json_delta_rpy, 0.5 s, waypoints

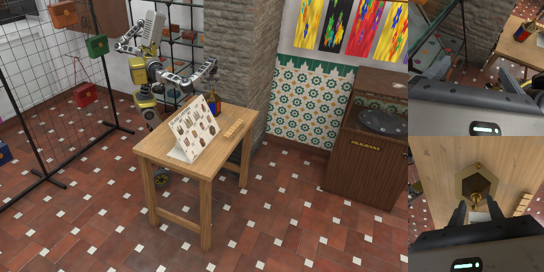R 422 -351 222, 0 0 -100, 87 -50 0, 46. L 205 335 406, 66 -41 -63, -58 -81 -9, 110. Base. Camera -317 -2187 1223, 28 76 -59, 94 -35 -1

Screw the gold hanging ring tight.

{"right": {"position": {"x": -0.4, "y": 0.4, "z": 0.3}, "rotation": {"roll": -0.1, "pitch": 0.0, "yaw": 63.1}}, "left": {"position": {"x": 0.7, "y": 0.6, "z": 0.0}}}
